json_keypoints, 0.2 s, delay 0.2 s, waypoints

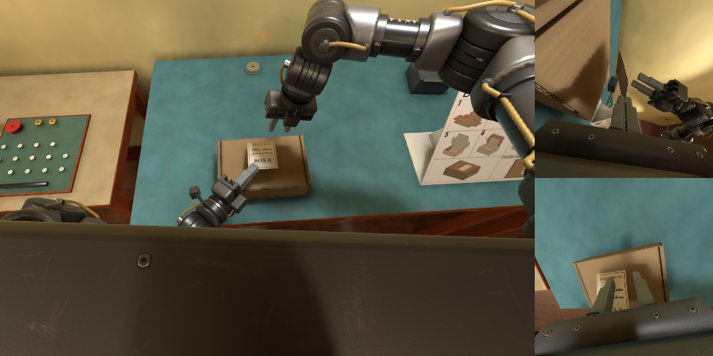R 506 -16 179, 8 21 -97, 11 -97 -20, 32. L 392 50 151, 81 -58 -10, 11 0 99, 0. Base. Camera 109 3 744, 40 1 -92, 4 -100 0
{"right": {"points": [497.0, -41.1, 295.8, 503.2, 9.8, 184.3, 509.2, -40.8, 173.7]}, "left": {"points": [294.1, 118.9, 162.3, 392.7, 49.7, 160.8, 390.4, 49.8, 140.7]}, "base": [0.0, 0.0, 0.000]}

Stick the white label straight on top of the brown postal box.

{"right": {"points": [496.6, -42.9, 295.9, 503.7, 8.6, 184.7, 508.7, -41.9, 173.7]}, "left": {"points": [294.9, 118.3, 163.0, 393.4, 49.1, 161.1, 391.1, 49.2, 141.3]}}
